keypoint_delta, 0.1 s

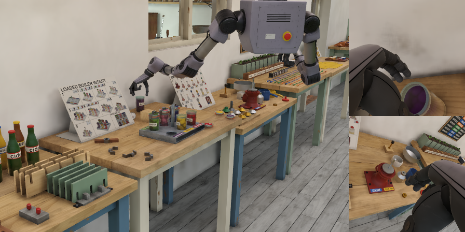R 721 392 2701, -1 100 6, -19 -6 98, 96, tips 15 -12 123, 26 105 124, 5 106 125, -16 106 122, -40 102 103. L -207 591 2555, 1 100 0, 100 -1 -7, 68, tips 15 -5 125, 24 -87 125, 5 -88 125, -11 -40 66, -27 -38 59. Base. Camera 709, 0 28 96, 100 -2 0

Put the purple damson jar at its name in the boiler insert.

R500500500t500500500 L502526500491501501505499499t500497500i500505500m500505500r500500500l500500500 B500500500
